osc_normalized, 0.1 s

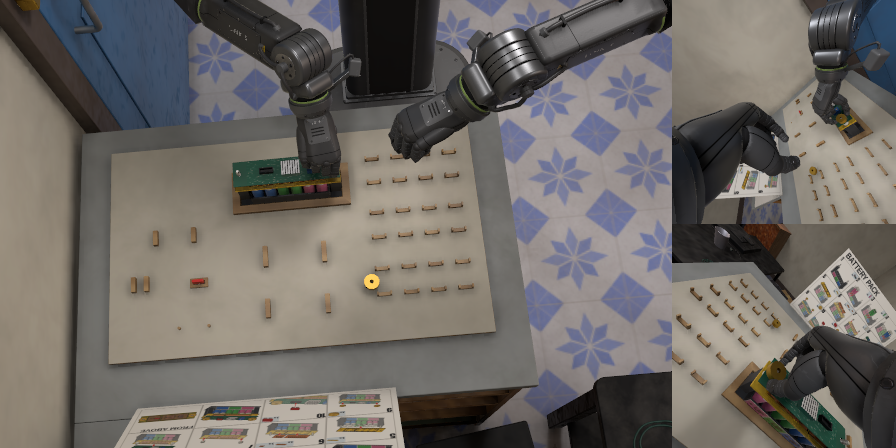R 427 -145 115, 0 0 -100, 99 13 0, 14, tips 14 20 105, 12 56 106, 6 38 58, -8 35 52, -18 33 47. L 483 -21 283, 12 -13 -98, -16 98 -15, 13, tips 12 -21 105, 13 -57 105, 6 -37 62, -8 -34 55, -18 -32 50. Base. Camera 961 -103 1364, -32 -3 -95, 7 100 -6

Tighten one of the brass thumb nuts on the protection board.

[0.000, 0.000, 0.000, 0.000, 0.000, 0.000, 0.56, -0.025, 0.003, 0.000, 0.024, -0.005, 0.000, 0.000, 0.000, 0.000, 0.000, 0.000, 0.000, 0.000, 0.000, 0.000, 0.000, 0.002, 0.000, 0.000, 0.000, 0.000, 0.67, 0.000, 0.000, 0.000, 0.000, 0.000, 0.000, 0.000, 0.000, 0.000, 0.000, 0.000, 0.000, 0.000, 0.000, 0.000, 0.000, 0.000, 0.000]
